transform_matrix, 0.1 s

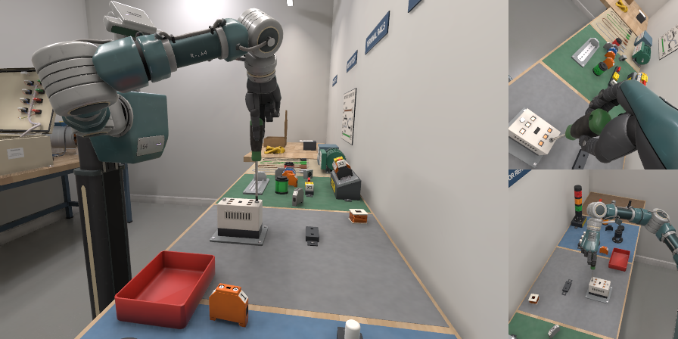R 514 -122 257, 2 2 -100, -22 97 1, 25, tips 15 27 124, 23 67 125, 6 65 125, -11 43 56, -22 42 50. Base. Camera 713 -770 302, -30 94 -19, 95 30 0
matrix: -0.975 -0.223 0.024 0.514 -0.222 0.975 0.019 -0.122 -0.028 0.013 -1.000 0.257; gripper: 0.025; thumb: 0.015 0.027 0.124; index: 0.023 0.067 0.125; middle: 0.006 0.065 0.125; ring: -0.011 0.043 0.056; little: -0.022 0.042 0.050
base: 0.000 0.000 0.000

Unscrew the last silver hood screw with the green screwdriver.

matrix: -0.985 -0.170 0.023 0.514 -0.169 0.985 0.019 -0.121 -0.026 0.015 -1.000 0.265; gripper: 0.009; thumb: 0.017 0.050 0.116; index: 0.021 0.051 0.120; middle: 0.006 0.058 0.123; ring: -0.011 0.044 0.056
